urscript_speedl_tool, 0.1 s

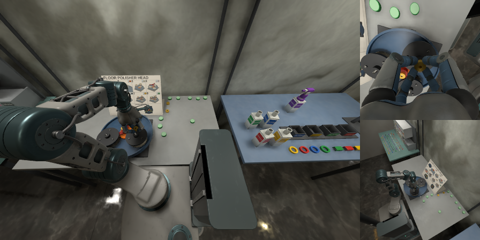R -251 563 385, 1 100 0, -46 0 -89, 22, tips 0 -20 157, 21 0 157, 0 22 157, -21 0 157. Base. Head -90 52. Camera 743, 0 79 62, 100 0 0

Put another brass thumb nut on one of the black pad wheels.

speedl(in_tool([-0.041, 0.031, 0.060, 0.00, -0.04, -0.24]), a=5)
rq_move(243)
set_thumb([0.000, -0.008, 0.021])
set_index([0.000, 0.000, 0.000])
set_middle([0.000, 0.000, 0.000])
set_ring([0.000, 0.000, 0.000])
set_base([0.000, 0.000, 0.00])
set_head([0.00, 0.00])
